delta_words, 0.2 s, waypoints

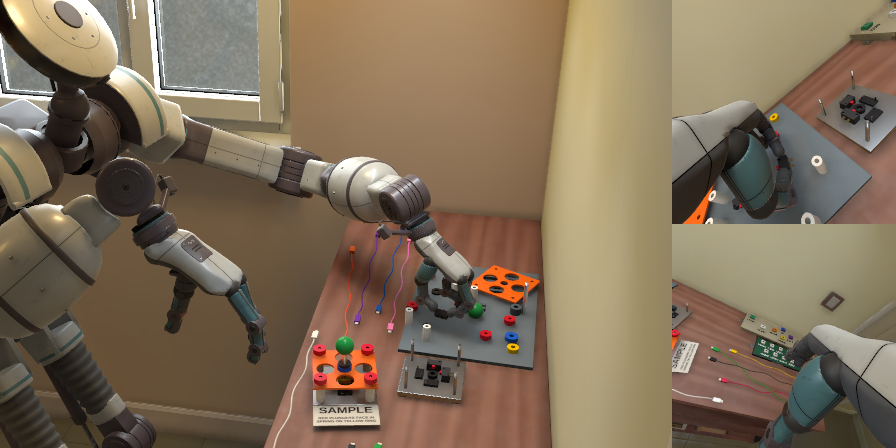R -170 740 1108, 0 100 0, 92 0 -40, 119, tips 21 -14 152, 30 130 154, 6 130 155. L 233 1009 1596, -4 100 -7, -88 0 47, 11, tips 25 -35 133, 26 -78 136, 9 -55 80. Base. Camera 1059, 0 45 89, 100 -1 0

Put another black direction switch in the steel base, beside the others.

R right 0 L left 22 up 27 near 63 tipaway 1 cw 26 close 11t499496499i500504498m500499498 B500500500
